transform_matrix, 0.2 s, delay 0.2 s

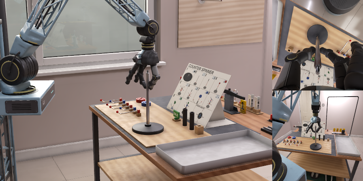R 644 149 241, 0 0 -100, -70 71 1, 10, tips 0 -18 175, 30 110 168, 0 16 177, -30 109 168. Base. Camera 564 -1870 702, 1 97 -24, 100 -1 -1
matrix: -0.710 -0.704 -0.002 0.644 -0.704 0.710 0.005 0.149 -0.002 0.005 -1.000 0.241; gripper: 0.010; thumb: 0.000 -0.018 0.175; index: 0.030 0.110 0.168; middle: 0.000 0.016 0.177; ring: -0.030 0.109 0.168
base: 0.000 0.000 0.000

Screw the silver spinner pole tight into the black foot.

matrix: -0.997 -0.077 -0.002 0.644 -0.077 0.997 0.002 0.149 0.002 0.002 -1.000 0.242; gripper: 0.000; thumb: 0.000 -0.008 0.171; index: 0.030 0.098 0.175; middle: 0.000 -0.001 0.170; ring: -0.030 0.096 0.175
